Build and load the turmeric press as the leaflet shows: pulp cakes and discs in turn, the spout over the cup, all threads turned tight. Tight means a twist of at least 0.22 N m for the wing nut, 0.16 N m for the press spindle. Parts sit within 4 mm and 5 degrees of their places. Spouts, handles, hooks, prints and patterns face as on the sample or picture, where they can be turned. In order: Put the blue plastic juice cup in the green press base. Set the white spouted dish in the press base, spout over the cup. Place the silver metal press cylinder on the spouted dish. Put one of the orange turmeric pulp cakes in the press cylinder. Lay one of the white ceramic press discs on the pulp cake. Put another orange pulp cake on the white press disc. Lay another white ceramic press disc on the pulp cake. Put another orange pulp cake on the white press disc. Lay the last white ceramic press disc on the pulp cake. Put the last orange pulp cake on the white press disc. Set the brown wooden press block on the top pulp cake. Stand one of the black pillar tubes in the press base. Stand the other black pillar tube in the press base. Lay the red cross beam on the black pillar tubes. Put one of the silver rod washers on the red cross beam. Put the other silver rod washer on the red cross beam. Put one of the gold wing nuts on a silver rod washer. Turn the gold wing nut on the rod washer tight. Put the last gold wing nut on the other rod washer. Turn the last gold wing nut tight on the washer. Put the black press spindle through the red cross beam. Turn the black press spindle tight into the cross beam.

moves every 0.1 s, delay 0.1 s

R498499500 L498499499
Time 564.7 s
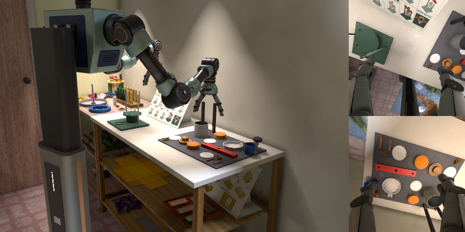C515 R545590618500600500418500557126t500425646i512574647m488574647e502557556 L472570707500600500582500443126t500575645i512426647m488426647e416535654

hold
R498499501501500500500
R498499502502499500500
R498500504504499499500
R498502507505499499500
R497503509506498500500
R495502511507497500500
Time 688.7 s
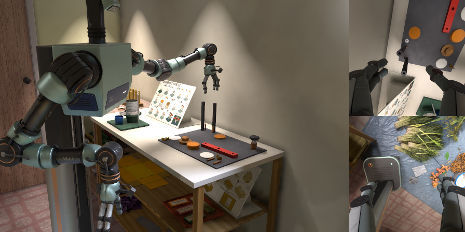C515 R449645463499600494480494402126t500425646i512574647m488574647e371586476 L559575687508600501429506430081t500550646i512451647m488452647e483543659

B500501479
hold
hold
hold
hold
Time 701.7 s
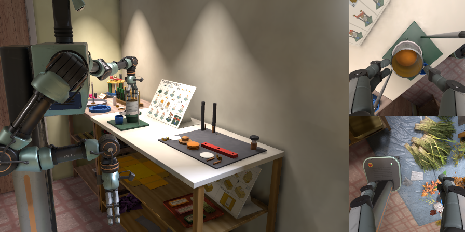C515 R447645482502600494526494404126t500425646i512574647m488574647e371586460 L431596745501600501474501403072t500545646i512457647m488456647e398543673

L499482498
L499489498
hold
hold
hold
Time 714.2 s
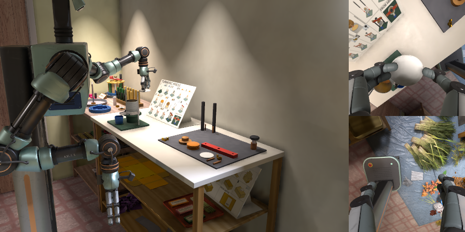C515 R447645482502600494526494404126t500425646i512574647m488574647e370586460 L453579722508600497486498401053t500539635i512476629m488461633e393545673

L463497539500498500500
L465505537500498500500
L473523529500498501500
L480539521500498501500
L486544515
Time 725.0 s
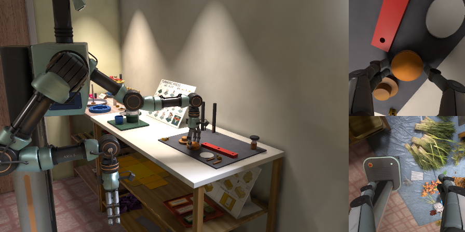C515 R447645481502600494526494404126t500425646i512574647m488574647e370586460 L528636626500600500458500409072t500545646i512457647m488457647e450573608

Lt500496500i500505500m500505500
Lt500495500i500505500m500505500
Lt500500499i500505500m500505500
Lt500498500i500501500m500501500
Lt500494500i500503500m500503500
Lt500492500
L499498500t500492499i500504499m500504499
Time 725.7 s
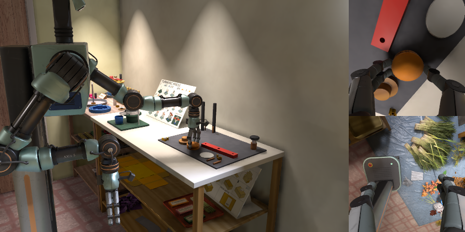C515 R447645481502600494526494404126t500425646i512574647m488574647e370586460 L528636626500600500458500409064t500542646i512461647m488462647e450573608

L499494500i500505499m500505499
L499488501i500506499m500506499
L497480509
L495474520t500494500
L492473534
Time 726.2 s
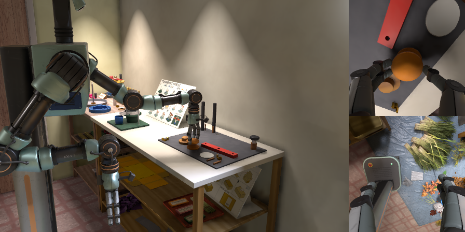C515 R447645481502600494526494404126t500425646i512574647m488574647e370586460 L527628630500600500458500409063t500542645i512462646m488462646e450573610

L488476544
L486479549
L485480550
L483479549
L482480547
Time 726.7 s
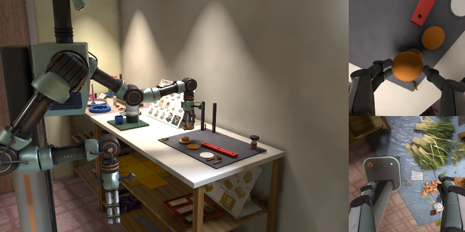C515 R447645481502600494526494404126t500425646i512574647m488574647e370586460 L520617655500600500457500409062t500542646i512462646m488463646e447569626

L480480546
L478479547
L476479546
L475479544
L474478544
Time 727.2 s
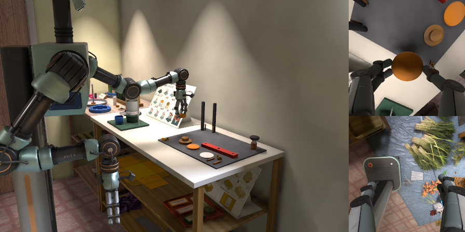C515 R447645481502600494526494404126t500425646i512574647m488574647e370586460 L509607680500600500458500409062t500542646i512462646m488463646e441563641

L472478543
L470479541
L468479539
L467478539
L466479537
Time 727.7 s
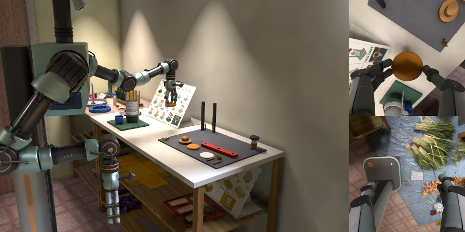C515 R447645481502600494526494404126t500425646i512574647m488574647e370586460 L493596703500600500457500410062t500542646i512462646m488463646e433555654

L464478535
L462478534
L460479532
L460479530
L459478530
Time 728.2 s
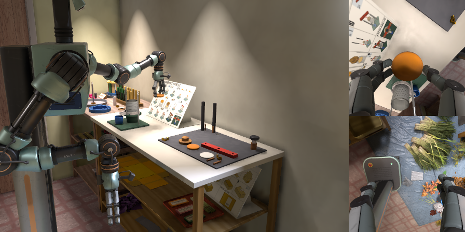C515 R447645482502600494526494404126t500425646i512574647m488574647e370586460 L473585722500600500457500409062t500542646i512462646m488463646e423547664

L459479528
L457480528
L455484526
L453493524
L454505521
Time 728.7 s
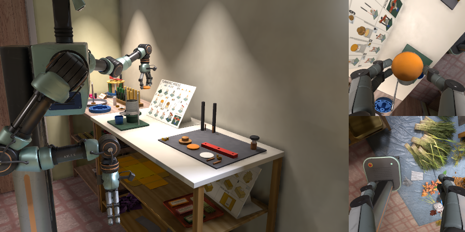C515 R447645481502600494526494404126t500425646i512574647m488574647e370586460 L450578737500600500457500409062t500542646i512462646m488463646e412539671

L459521518
L465532514
L473535510
L479531507
L486521504
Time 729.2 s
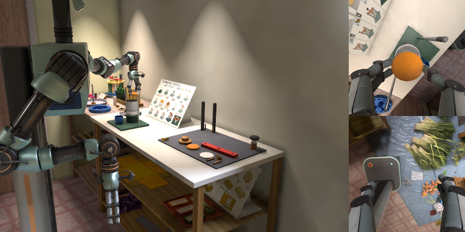C515 R447645482502600494526494404126t500425646i512574647m488574647e371586460 L434592745500600500457500410062t500542646i512462646m488463646e403541672

L493512501
L497505499
L499502498
L499499499
hold
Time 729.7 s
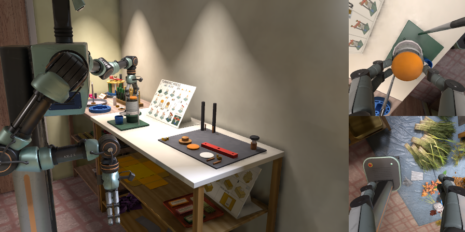C515 R447645481502600494526494404126t500425646i512574647m488574647e371586460 L431597746500600500457500409062t500542646i512462646m488463646e401543672

hold
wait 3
L500498497
L500498496
hold
hold
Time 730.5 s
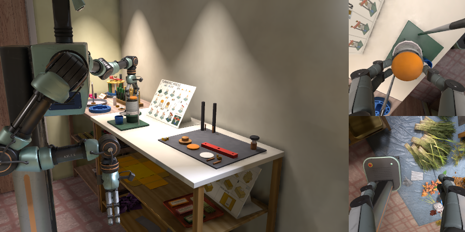C515 R447645482502600494526494404126t500425646i512574647m488574647e371586460 L431597746500600500457500410062t500542646i512462646m488463646e400543672

hold
L498499499499500498500
L497501500498500497500
L497502500497499496500
L498504499496499495500
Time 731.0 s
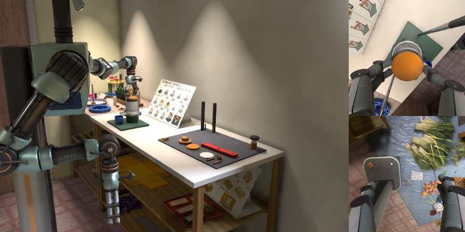C515 R447645482502600494526494404126t500425646i512574647m488574647e371586460 L431598746502600498457499409062t500542646i512462646m488463646e400542673

L498505498497500497500
L500504498
hold
L499499498
hold
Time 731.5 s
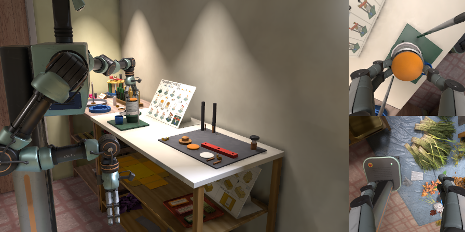C515 R447645482502600494526494404126t500425646i512574647m488574647e371586460 L431600746506600494458497409062t500542646i512462646m488463646e404538673

hold
hold
hold
L499499499t500497500i500502500m500502500
Lt500501500i500501500m500501500
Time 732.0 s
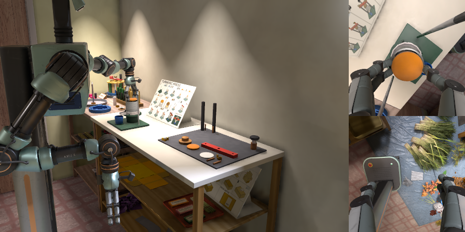C515 R447645481502600494526494404126t500425646i512574647m488574647e371586460 L430600746506600494458498409062t500542646i512462646m488463646e404539673

Lt500501500i500498500m500498500
Lt500502500i500497500m500497500
Lt500503500i500496500m500495500
hold
Lt500501500i500496500m500496500
